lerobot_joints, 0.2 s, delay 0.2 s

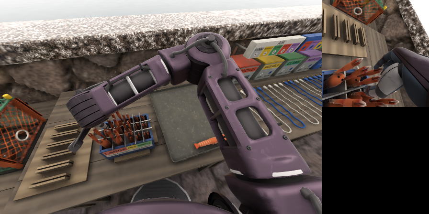R joints 108 -6 -95 114 62 -68 68, 340 215 178, 18 -7 -98, 51 86 3, 26, tips 12 13 104, 13 67 105, 5 37 61, -8 34 51, -18 34 47. Torso joints 637. Base. Head -1 50. Camera 128 -3 522, 64 -2 -77, -3 -100 0
{"j1.pos": 107.7, "j2.pos": -5.8, "j3.pos": -95.5, "j4.pos": 113.7, "j5.pos": 62.2, "j6.pos": -67.7, "j7.pos": 67.7, "grip.pos": 32, "thumb_x.pos": 12.1, "thumb_y.pos": 12.9, "thumb_z.pos": 104.1, "index_x.pos": 12.5, "index_y.pos": 66.8, "index_z.pos": 105.3, "middle_x.pos": 5.5, "middle_y.pos": 36.5, "middle_z.pos": 61.0, "ring_x.pos": -8.0, "ring_y.pos": 34.4, "ring_z.pos": 51.2, "little_x.pos": -17.8, "little_y.pos": 33.5, "little_z.pos": 46.7, "t1.pos": 637.2, "forward.pos": 0.0, "left.pos": 0.0, "turn_left.pos": 0.0, "pan.pos": -1.5, "tilt.pos": 50.0}

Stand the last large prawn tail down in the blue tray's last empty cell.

{"j1.pos": 111.6, "j2.pos": -4.2, "j3.pos": -90.3, "j4.pos": 111.7, "j5.pos": 69.5, "j6.pos": -68.9, "j7.pos": 62.7, "grip.pos": 33, "thumb_x.pos": 12.2, "thumb_y.pos": 12.6, "thumb_z.pos": 104.1, "index_x.pos": 12.5, "index_y.pos": 67.1, "index_z.pos": 105.3, "middle_x.pos": 5.4, "middle_y.pos": 36.5, "middle_z.pos": 62.5, "ring_x.pos": -8.0, "ring_y.pos": 34.4, "ring_z.pos": 54.4, "little_x.pos": -18.0, "little_y.pos": 32.1, "little_z.pos": 49.0, "t1.pos": 637.2, "forward.pos": -0.2, "left.pos": 0.1, "turn_left.pos": 0.0, "pan.pos": -1.5, "tilt.pos": 50.0}
